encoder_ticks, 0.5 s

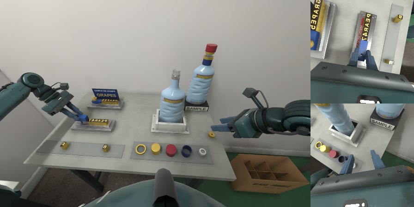R joints 38 80 -40 137 -108 56 18, 403 -222 898, 50 40 -77, 62 -78 0, 50. L joints 44 63 -33 76 98 -96 96, 466 405 837, 1 -50 -87, -100 0 -1, 22. Torso joints 303. Base. Camera 114 5 1240, 76 5 -65, 6 -100 0
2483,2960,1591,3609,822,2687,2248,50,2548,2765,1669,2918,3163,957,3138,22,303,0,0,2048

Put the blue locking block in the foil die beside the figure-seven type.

2483,2960,1591,3609,822,2687,2248,50,2534,2761,1668,2912,3159,971,3126,13,303,0,0,2048
